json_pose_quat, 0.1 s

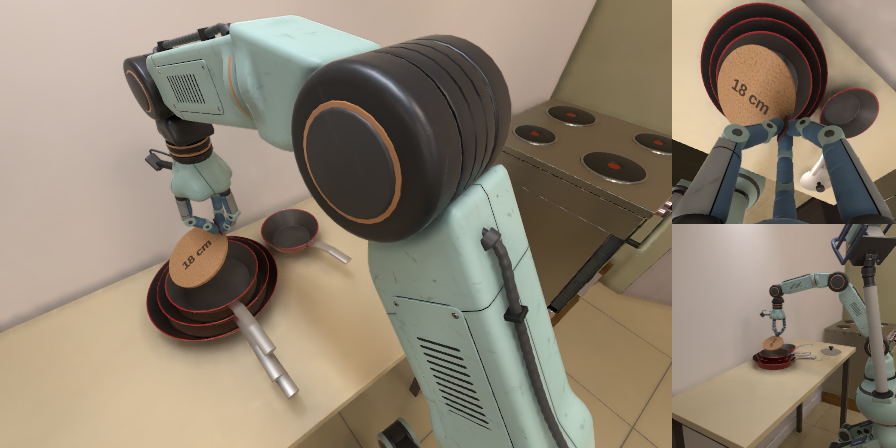R 507 99 175, 1 0 -100, 8 -100 0, 0, tips 0 -8 146, 5 5 144, -5 5 144. Base. Camera 47 162 571, 59 -42 -69, -58 -81 0
{"arm": {"position": [0.507, 0.099, 0.175], "rotation": [0.002, -0.999, -0.040, -0.005], "gripper": 0.000, "thumb": [0.000, -0.008, 0.146], "index": [0.005, 0.005, 0.144], "middle": [-0.005, 0.005, 0.144]}, "base": [0.000, 0.000, 0.000]}

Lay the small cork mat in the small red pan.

{"arm": {"position": [0.506, 0.098, 0.163], "rotation": [0.003, -0.999, -0.042, -0.004], "gripper": 0.020, "thumb": [0.000, 0.014, 0.131], "index": [-0.019, -0.010, 0.123], "middle": [0.018, -0.011, 0.124]}}
